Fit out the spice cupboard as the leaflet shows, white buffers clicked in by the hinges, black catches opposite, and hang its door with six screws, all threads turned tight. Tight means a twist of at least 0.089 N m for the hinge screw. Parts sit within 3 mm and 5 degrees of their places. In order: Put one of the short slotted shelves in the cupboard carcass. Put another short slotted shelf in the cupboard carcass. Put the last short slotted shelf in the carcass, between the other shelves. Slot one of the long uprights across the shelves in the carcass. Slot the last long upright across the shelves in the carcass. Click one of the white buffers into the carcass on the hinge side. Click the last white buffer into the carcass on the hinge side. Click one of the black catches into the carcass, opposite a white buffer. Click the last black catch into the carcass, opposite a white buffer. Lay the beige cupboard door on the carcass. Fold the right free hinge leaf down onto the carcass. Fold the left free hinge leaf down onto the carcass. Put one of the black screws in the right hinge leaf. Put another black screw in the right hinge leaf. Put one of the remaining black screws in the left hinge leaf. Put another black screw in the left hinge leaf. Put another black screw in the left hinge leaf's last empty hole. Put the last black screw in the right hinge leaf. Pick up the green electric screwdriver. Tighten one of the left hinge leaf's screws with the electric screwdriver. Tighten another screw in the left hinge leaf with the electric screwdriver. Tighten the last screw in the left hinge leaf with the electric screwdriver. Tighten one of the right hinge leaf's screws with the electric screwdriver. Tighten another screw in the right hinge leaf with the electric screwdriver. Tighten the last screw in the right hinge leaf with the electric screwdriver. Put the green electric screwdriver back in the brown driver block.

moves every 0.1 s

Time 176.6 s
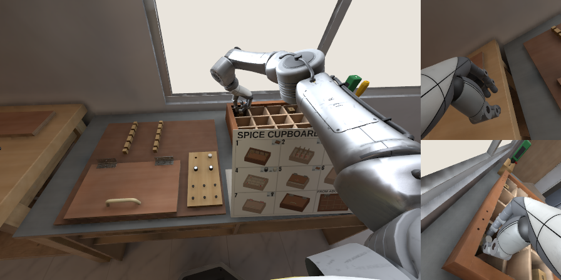C546 R537622423500600500599500510005t516535634i517565636m507547580r489544571e555546349 L341589325500600500531500405024t515470634i526430635m506430636r489456571e346567216 E487546

Rt501504499i500498499
Rt502509498i501495498m500500498r500500498
Rt502513497i501491496m500500496r500500497
Rt502513497i501490497r500500497
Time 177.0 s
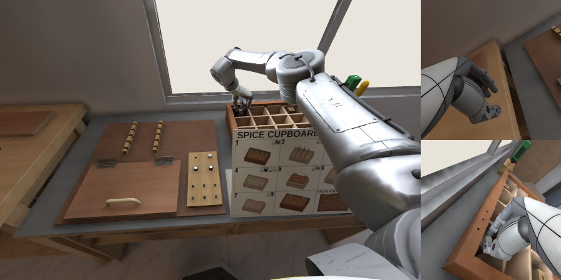C546 R537622423500600500599500510003t516536634i517564635m507547578r489544570e555546349 L341589325500600500531500405024t515470634i526430635m506430636r489456571e346567216 E487546

Ri501489496m500500497r500500497
Rt501511497m500500497r500500497
R502498498t501511496m500500497r500500497
R502497498t501511497m500500497r500501497
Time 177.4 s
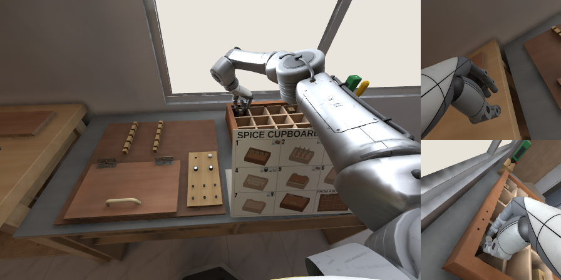C546 R537622423500600500599500510003t516536634i517563635m507548574r489544566e556546349 L341589325500600500531500405024t515470634i526430635m506430636r489456571e346567216 E487546

R501496499t501512497m500500497r500501497
Rt501512497m500500497r500501497
R501496498t501512497m500500497r500501497
Rt501512496m500500497
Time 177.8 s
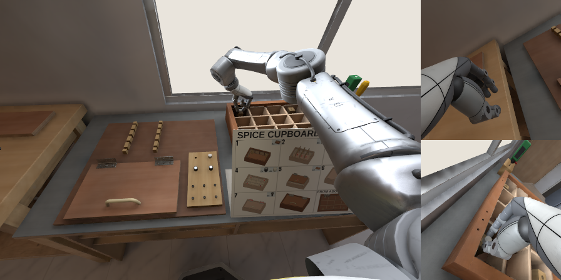C546 R537622422500600500599500510003t516536635i517563635m507548571r489545562e556545349 L341589325500600500531500405024t515470634i526430635m506430636r489456571e346567216 E487546

Rt501512496m500501497r500501498
Rt501512496r500501499
Rt500506498i501495498m500500499
Rt500500501i500499500m500499502r500499501
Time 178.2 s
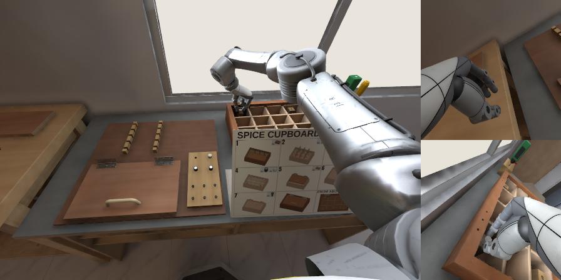C546 R537622422500600500600500510004t516536634i517564635m507548568r489546560e556545349 L341589325500600500531500405024t515470634i526430635m506430636r489456571e346567216 E487546

Rt500499500i500501500m500499502r500499501
hold
Rt500500499i500501499
Rt500499500i500501500
Rt499495500i499505500
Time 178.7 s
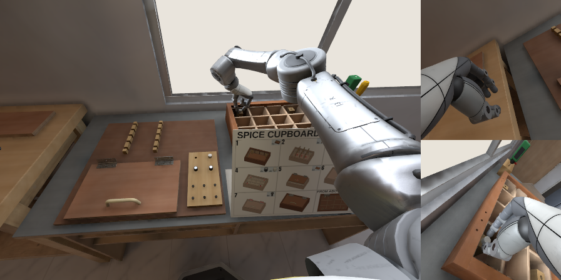C546 R537621423500600500600500510006t516534634i517565635m507548570r489545561e556545349 L341589325500600500531500405024t515470634i526430635m506430636r489456571e346567216 E487546

Ri499506501m500499505r500499505
Ri499504500r500499506
Ri500502500r500499506
Rm500500502r500499505
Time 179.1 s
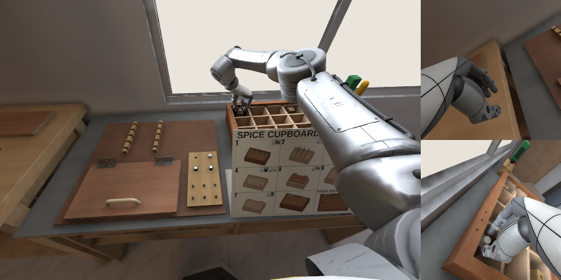C546 R537621422500600500600500510013t515530635i516571635m507547574r489544567e556545349 L341589325500600500531500405024t515470634i526430635m506430636r489456571e346567216 E487546

Rm500500502r500499504
R501492499m500500502
R501479499t500501500m500500502
R494471492500497500500m500500502r500500501
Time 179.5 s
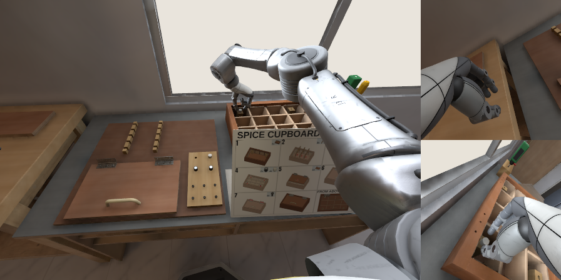C546 R537618422500600500600500510013t515530635i517571635m507546577r489543571e556543349 L341590325500600500531500405024t515470634i526430635m506430636r489456571e346567216 E487546

R481473481500492500500m499500502
R469481471500488500500m499500502
R461492465500485500500m500501502
R459501461500483500500m500501502
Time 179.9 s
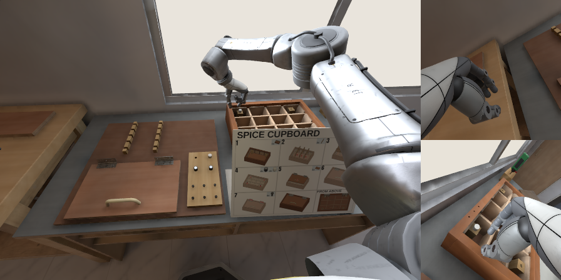C546 R525610413500600501597500525012t515530635i517571635m507546579r489543571e560534348 L341589325500600500531500405024t515470634i526430635m506430636r489456571e346567217 E487546

R460504458499483500500
R464505454499483500500
R468505451499482500500
R473505448499482501500
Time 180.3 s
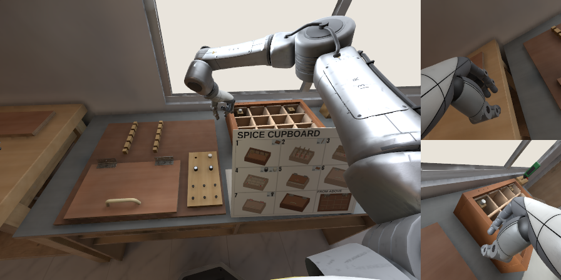C546 R510612394501600501588499548013t515530635i517571635m507547580r489543571e560530347 L341590325500600500531500405024t515470634i526430635m506430636r489456571e346567217 E487546

R478505445499482501500e499490498
R482506444499483500500
R486507445499484500500
R489512450499486500500
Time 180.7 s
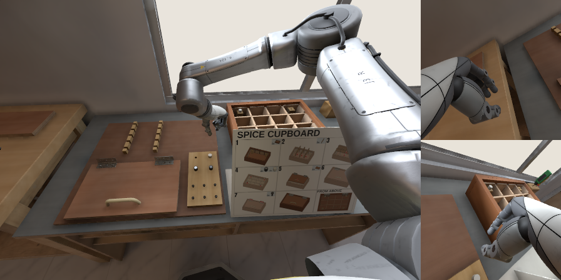C546 R502614372500600501573499568013t515530635i517571635m507547580r489543571e560526347 L341589325500600500531500405024t515470634i526430635m506430636r489456571e346567217 E487546

R492519458499488500500
R495524471499491500500
R498526485
R500520494
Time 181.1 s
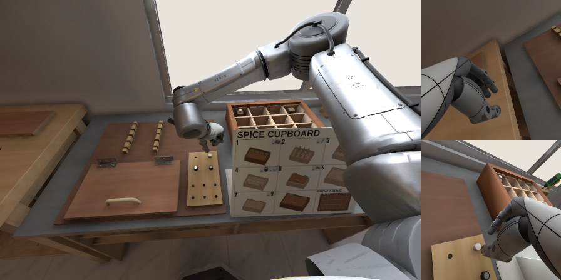C546 R499623360500600501564499577013t515530635i517571635m507547580r489543571e556530348 L341589325500600500531500405024t515470634i526430635m506430636r489456571e346567217 E487546

R501510498
hold
hold
hold
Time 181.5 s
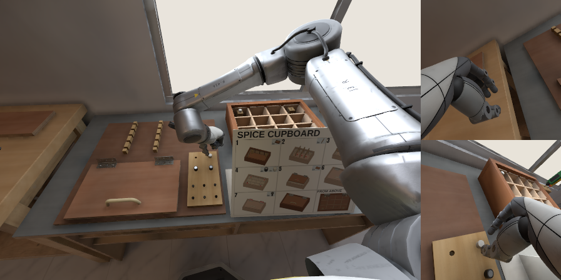C546 R499626359500600500564500577013t515530635i517571635m507547580r489543571e556532348 L341589325500600500531500405024t515470634i526430635m506430636r489456571e346567217 E487546

R501507500
R501515500
R501519499
R501517499
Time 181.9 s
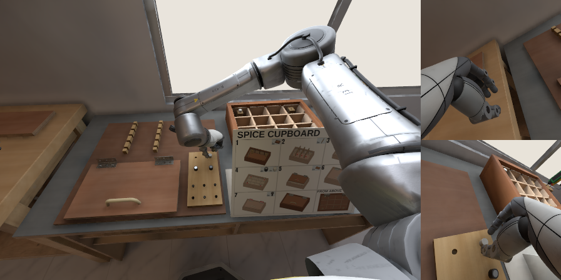C546 R499631360500600500564500577013t515530635i517571635m507547580r489543571e554535349 L341589325500600500531500405024t515470634i526430635m506430636r489456571e346567217 E487546

R501510499
R501503499
hold
hold
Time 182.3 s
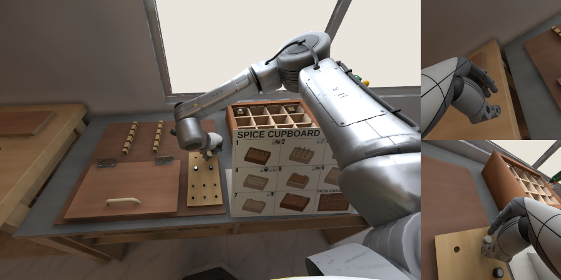C546 R499634360500600500564500577013t515530635i517571635m507547580r489543571e554537349 L341589325500600500531500405024t515470634i526430635m506430636r489456571e346567217 E487546

Rt501503500i500498500
Rt501506500i500495500
hold
Rt501505500i500495500
Rt501505500i500495500
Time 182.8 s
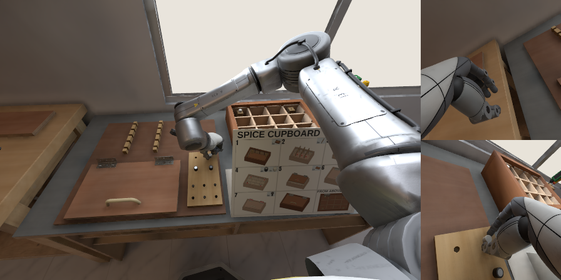C546 R499634360500600500564500577005t516536635i517567636m507547580r489543571e554537349 L341589325500600500531500405024t515470634i526430635m506430636r489456571e346567217 E487546

Rt501505500i501495500
Rt500504499i500496499
Rt500508497i501492497m500500497r500501498
R501497499t501512495i502488495r500500497
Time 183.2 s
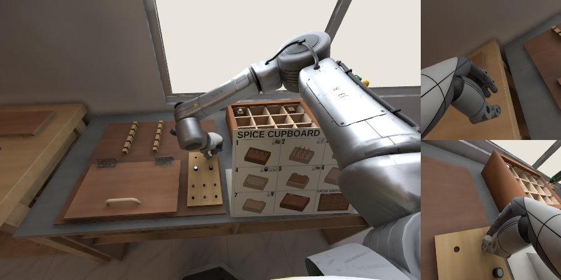C546 R499634360500600500564500577003t516537635i517565636m507547579r489544570e554537349 L341589325500600500531500405024t515470634i526430635m506430636r489456571e346567217 E487546

R502486500t501512496i502489496m500500496r500500497
R503472501t501513496i502488496m500500497r500500497
R508460504500501500500t501513497m500500497r500500497
R515454508500503500500t501513497m500500497r500500497
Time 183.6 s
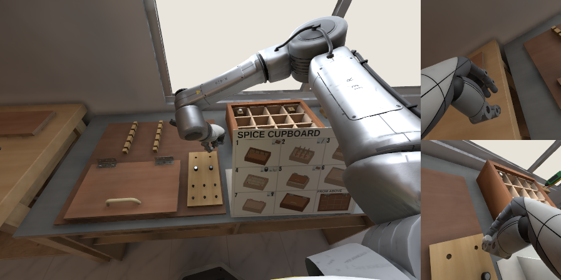C546 R501622361500600501565500576002t516538635i517564635m507548575r489544566e557530348 L341589325500600500531500405024t515470634i526430635m506430636r489456571e346567217 E487546

R525455515500505500500t501512496m500500497r500501497
R534461521499507500500t501512496m500500497r500501497
R541470525499508500500t501512496m500500497r500501497
R545477528500509500500t501512496m500500497r500501497
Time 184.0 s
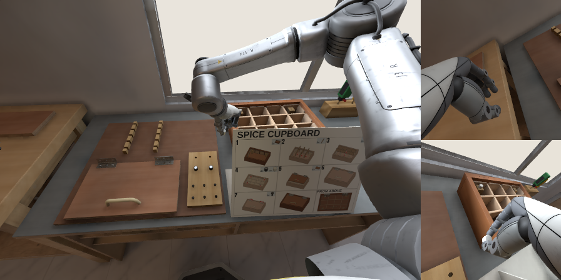C546 R515607370500600500572500570002t516538634i517565635m507548571r489545563e572520344 L341589325500600500531500405024t515470634i526430635m506430636r489456571e346567217 E487546

R547484529501510500500t501512496m500500497
R548489530500510500500t501512496m500501497r500501498
R548493530500510500500t501512496r500501499
R548496531500510500500t501512496r500501499
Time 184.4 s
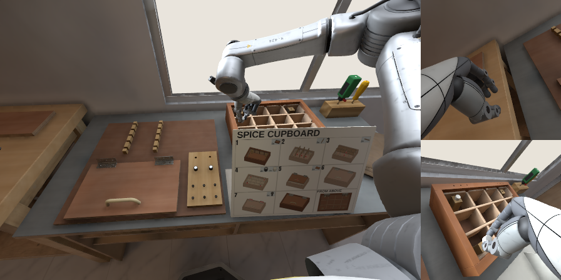C546 R534603383499600500581501558003t516538634i517565635m507549568r489546560e586518339 L341589325500600500531500405024t515470634i526430635m506430636r489456571e346567217 E487546

R549499531501511499500t501512496e520502493
R549500531501511499500t501512496e517503494
R548500530501510500500t501512496e515506495
R549502530500510500500t501512496e512507496
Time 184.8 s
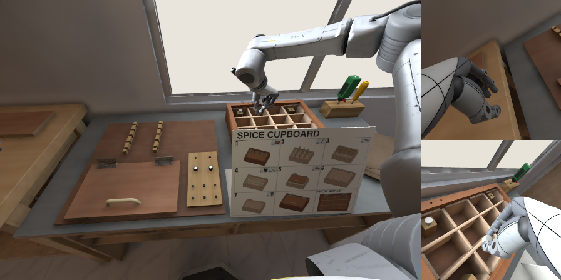C546 R554603396500600499589501546003t516538634i517565635m507549568r489546560e595520336 L341590325500600500531500405024t515470634i526430635m506430636r489456571e346568217 E487546

R549502530501510500500t501512496
R549501531501510500500t501512496
R549501530501510499500t501512497
R548502530501510499500t501512497
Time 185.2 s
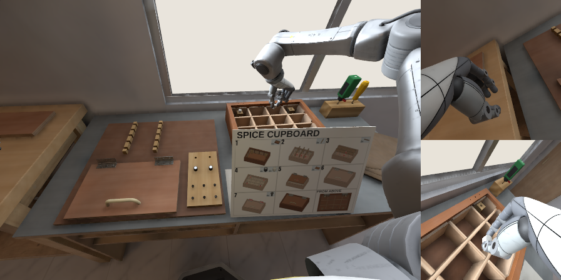C546 R574604409500600499595500532003t516538634i517565635m507549568r489546560e599523335 L341589325500600500531500405024t515470634i526430635m506430636r489456571e345568217 E487546

R548502531501510500500t501512496
R547502530501510500500t501513496
R545503528501509500500t501512496
R542506527501509499500t501512496
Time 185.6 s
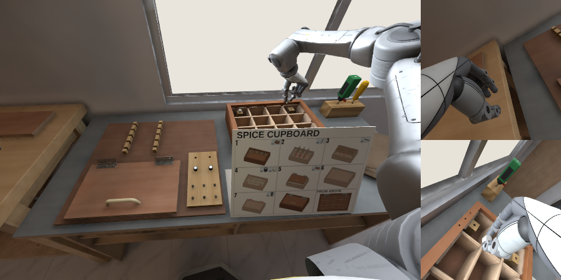C546 R593605421499600499598501519003t516538634i517565635m507549568r489546560e597529337 L341589325500600500531500405024t515470634i526430635m506430636r489456571e345568217 E487546

R538510524501508499500t501512496
R531515521501507499500t501512496
R520519513t501512496
R509521506502502499500t501512496
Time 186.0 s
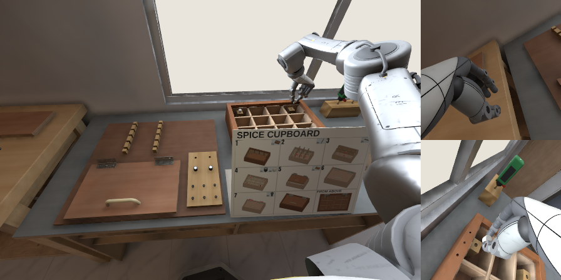C546 R604612429500600499599500510003t516538634i517565635m507549568r489546560e590539341 L341589325500600500531500405024t515470634i526430635m506430636r489456571e345568216 E487546

R503513501t501512496
R500504500501500500500t501512496
R500500499t501512496
Rt501512496
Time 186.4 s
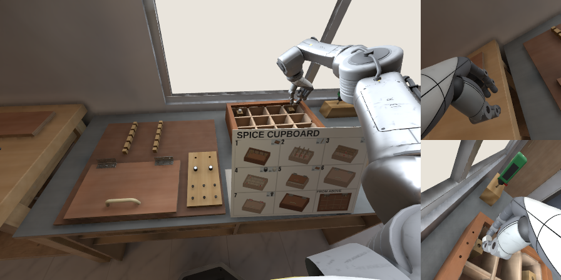C546 R605615429500600500600500510003t516538634i517565635m507549568r489546560e589542342 L341589325500600500531500405024t515470634i526430635m506430636r489456571e345568216 E487546

Rt501512497
Rt501512497
R499499498t501512496
Rt501512496
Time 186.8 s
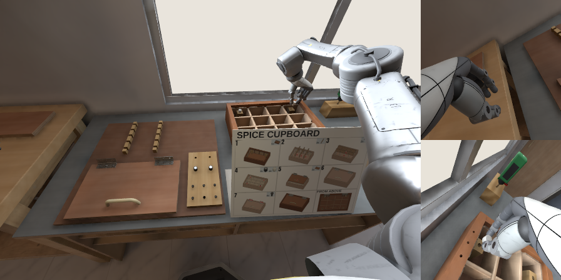C546 R604615429500600500600500510003t516538634i517565635m507549568r489546560e589542342 L341589325500600500531500405024t515470634i526430635m506430636r489456571e345568216 E487546

R499499499t501512496
R500499499t501512496
Rt501512496
Rt501512496
R500502498t501512496
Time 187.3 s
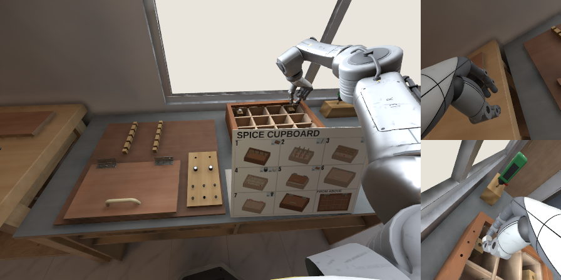C546 R604615429500600500600500510003t516538634i517565635m507549568r489546560e589542342 L341589325500600500531500405024t515470634i526430635m506430636r489456571e345568216 E487546

R499506498t501512496
R499510498t501512496
R499510498t501512496
R500509498t501512497
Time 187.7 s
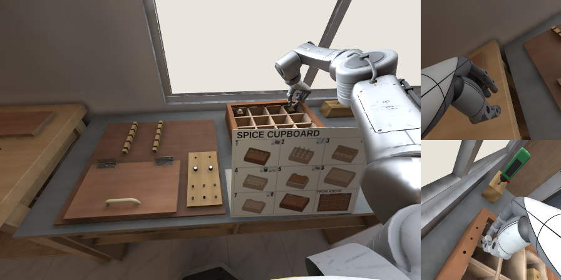C546 R603619429500600500600500510003t516538634i517565635m507549568r489546560e589544342 L341589325500600500531500405024t515470634i526430635m506430636r489456571e345568216 E487546

R500508498t501512497
R501506498t501512496
Rt501512496
Rt501512496
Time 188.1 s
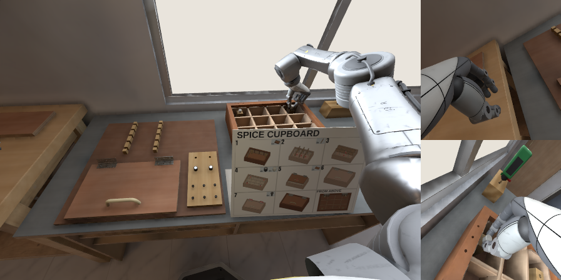C546 R604620429500600500600500510002t517538634i517565635m507549568r489546560e589545343 L341590325500600500531500405024t515470634i526430635m506430636r489456571e346568217 E487546

Rt501512497
Rt501512497
R501500499t501512497
R501495499t501512496
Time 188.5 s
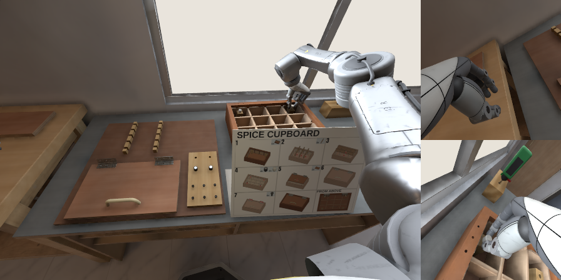C546 R604620429500600500600500510003t516538635i517565635m507549568r489546560e589545343 L341590325500600500531500405024t515470634i526430635m506430636r489456571e346568217 E487546

R501491499t501512496
R501488498t501512496
R500489498t501512496
R500493498t501512496
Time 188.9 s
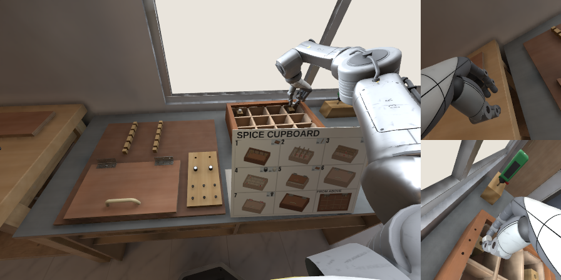C546 R604616429500600500600500510003t516538634i517565635m507549568r489546560e589543342 L341589325500600500531500405024t515470634i526430635m506430636r489456571e345568217 E487546

Rt501512496
Rt501512496
Rt501512496
R501501498t501512496
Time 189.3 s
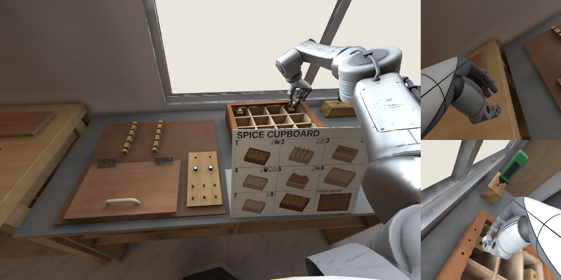C546 R604616429500600500600500510003t516538634i517565635m507549568r489546560e589542342 L341589325500600500531500405024t515470634i526430635m506430636r489456571e345568216 E487546

R501502498t501512496
R501505498t501512496
R500508499t501512496
R500509499t501512496
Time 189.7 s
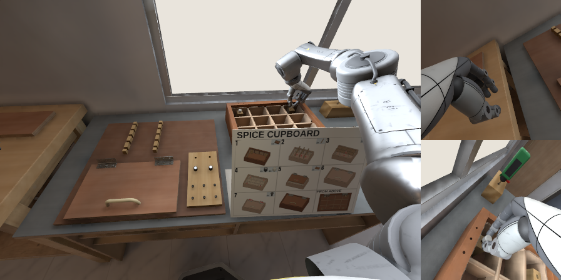C546 R604619429500600500600500510003t516538634i517565635m507549568r489546560e589544342 L341589325500600500531500405024t515470634i526430635m506430636r489456571e345568217 E487546

R500509499t501512496
R501506498t501512497
Rt501512497
Rt501512497
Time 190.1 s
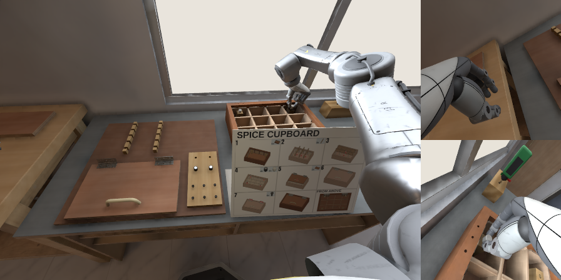C546 R604620429500600500600500510002t517538634i517565635m507549568r489546560e589545343 L341590325500600500531500405024t515470634i526430635m506430636r489456571e346568217 E487546

Rt501512496
Rt501512496
R501501499t501512496
R501496498t501512497
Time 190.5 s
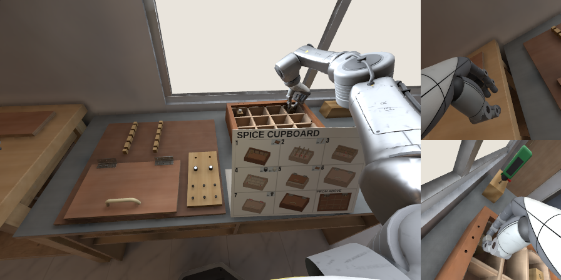C546 R604620429500600500600500510002t517538634i517565635m507549568r489546560e589545343 L341590325500600500531500405024t515470634i526430635m506430636r489456571e346568217 E487546

R501491498t501512497
R501487498t501512496
R500489498t501512496
R500494498t501512496
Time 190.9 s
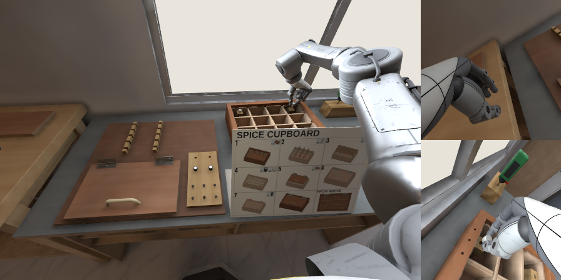C546 R604616429500600500600500510003t516538634i517565635m507549568r489546560e590542342 L341589325500600500531500405024t515470634i526430635m506430636r489456571e345568217 E487546

R500498499t501512496
Rt501512496
Rt501512496
R501500498t501512496
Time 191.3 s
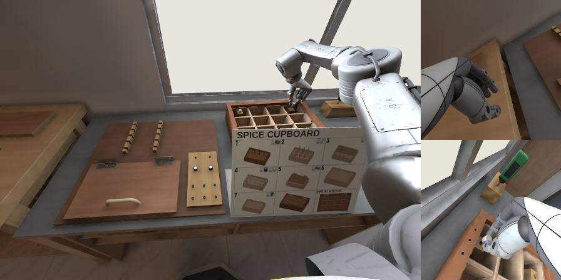C546 R604616429500600500600500510003t516538634i517565635m507549568r489546560e589542342 L341589325500600500531500405024t515470634i526430635m506430636r489456571e345568216 E487546

R501502499t501512496
R501505499t501512496
R500508499t501512496
R500509499t501512496
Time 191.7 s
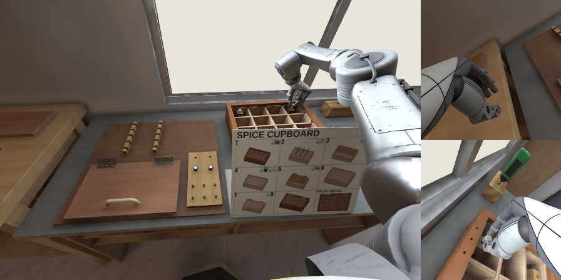C546 R604619429500600500600500510003t516538634i517565635m507549568r489546560e589544342 L341589325500600500531500405024t515470634i526430635m506430636r489456571e345568216 E487546

R500508499t501512496
R501506498t501512496
Rt501512497
Rt501512497
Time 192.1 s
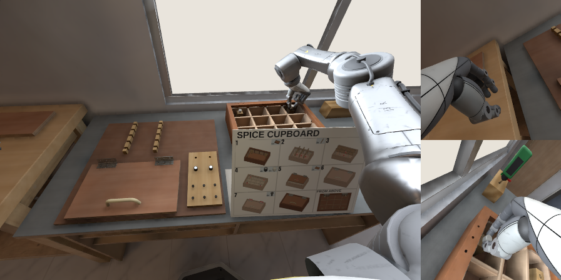C546 R604620430500600500600500510003t516538634i517565635m507549568r489546560e589545343 L341590325500600500531500405024t515470634i526430635m506430636r489456571e346568217 E487546

Rt501512497
Rt501512496
R501500499t501512496
R501495499t501512496
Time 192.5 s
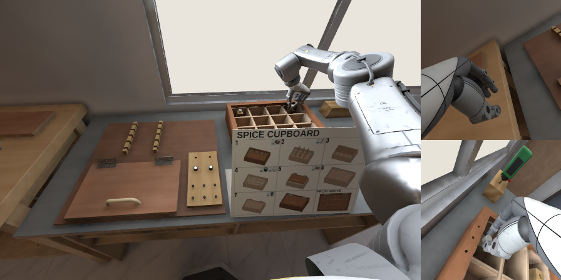C546 R604620430500600500600500510003t516538634i517565635m507549568r489546560e588545343 L341590325500600500531500405024t515470634i526430635m506430636r489456571e346568217 E487546

R501491499t501512496
R501488498t501512496
R501489497t501512496
R500493498t501512496
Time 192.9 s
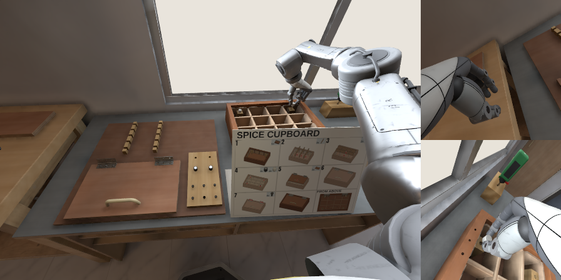C546 R604616429500600500600500510003t516538634i517565635m507549568r489546560e589543342 L341589325500600500531500405024t515470634i526430635m506430636r489456571e345568217 E487546

Rt501512497
Rt501512497
Rt501512496
R501500498t501513496
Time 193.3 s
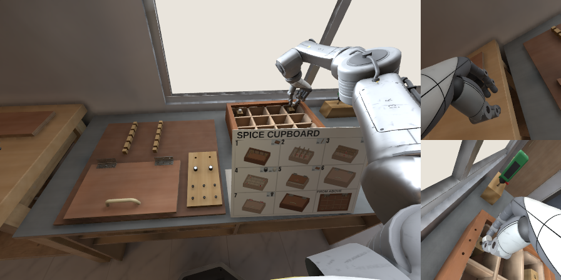C546 R604616429500600500600500510003t516538634i517565635m507549568r489546560e589543342 L341589325500600500531500405024t515470634i526430635m506430636r489456571e345568216 E487546

R500502498t501512496
R500505498t501512496
R500508499t501512496
R500509499t501512496
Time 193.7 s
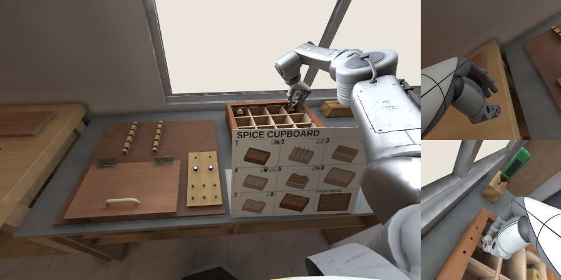C546 R604619429500600500600500510003t516538634i517565635m507549568r489546560e589544342 L341589325500600500531500405024t515470634i526430635m506430636r489456571e345568216 E487546

R500509499t501512496
R501506498t501512496
Rt500512497
Rt500512497
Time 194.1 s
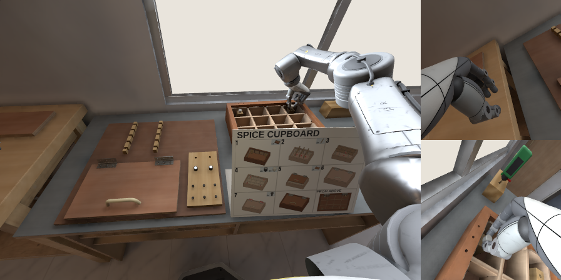C546 R604620430500600500600500510002t516538634i517565635m507549568r489546560e589545343 L341590325500600500531500405024t515470634i526430635m506430636r489456571e346568217 E487546

Rt500512497
Rt501512496
R501501498t500512496
R501496498t500512496
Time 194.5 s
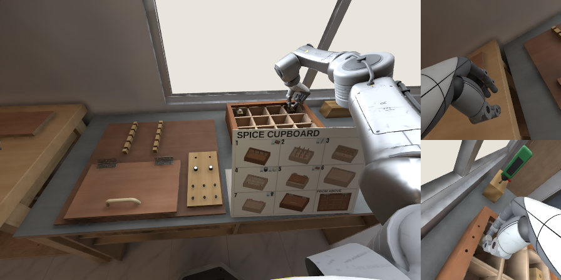C546 R603620429500600500600500510002t516538634i517565635m507549568r489546560e589545343 L341590325500600500531500405024t515470634i526430635m506430636r489456571e346568217 E487546

R501491499t500512496
R501488499t500512496
R501489498t500512496
Rt500512496
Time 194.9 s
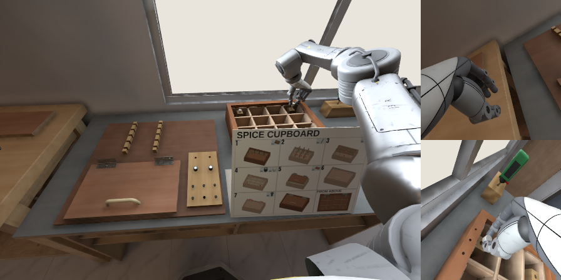C546 R604616429500600500600500510003t516538634i517565635m507549568r489546560e589543342 L341589325500600500531500405024t515470634i526430635m506430636r489456571e345568216 E487546

Rt500512496
R500499499t500512496
Rt500512496
R500500498t500512496
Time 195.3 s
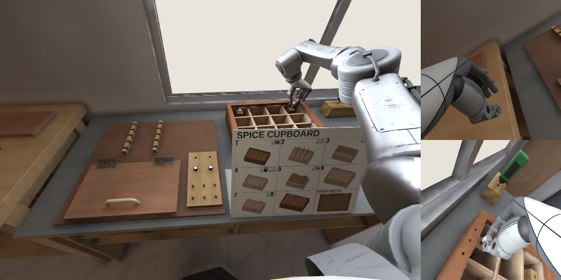C546 R604616429500600500600500510003t516538634i517565635m507549568r489546560e589543342 L341589325500600500531500405024t515470634i526430635m506430636r489456571e345568216 E487546

R501502498t500512496
R501505498t500512496
R501508499t500512497
R501509499t500512497
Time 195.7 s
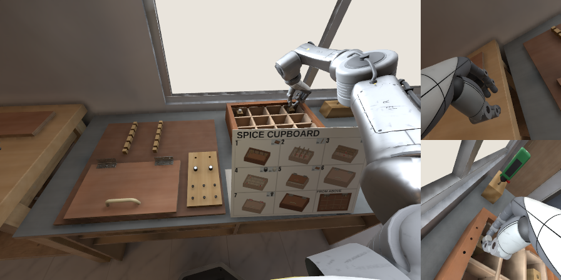C546 R604619429500600500600500510003t516538634i517565635m507549568r489546560e589544342 L341589325500600500531500405024t515470634i526430635m506430636r489456571e345568216 E487546

R500509498t500512496
R500506498t500512496
Rt500512496
Rt500512496
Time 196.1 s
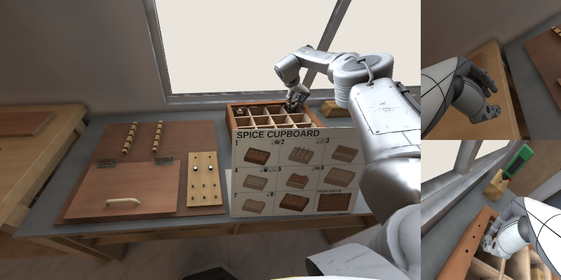C546 R604621429500600500600500510003t516538634i517565635m507549568r489546560e588546343 L341589325500600500531500405024t515470634i526430635m506430636r489456571e345568216 E487546

Rt500512496
Rt500512496
R500500498t501518494i503482494r500500501
R500502498t502524491i504476491
R501504498t502524490i504476490
